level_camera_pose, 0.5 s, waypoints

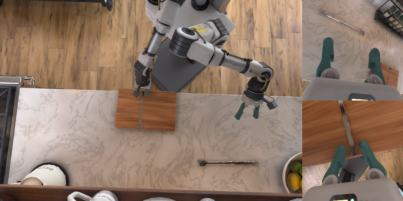R -34 1196 248, -4 91 -41, -99 0 10, 26. L 400 1000 111, -10 62 -78, -96 -25 -8, 72. Camera 1243, 1 99 17, 100 -1 0
R491799312496591459401500510026 L600750278490562422404475492072

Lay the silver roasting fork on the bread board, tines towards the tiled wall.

R478783327488591461404500528066 L612763257489572432401484500030
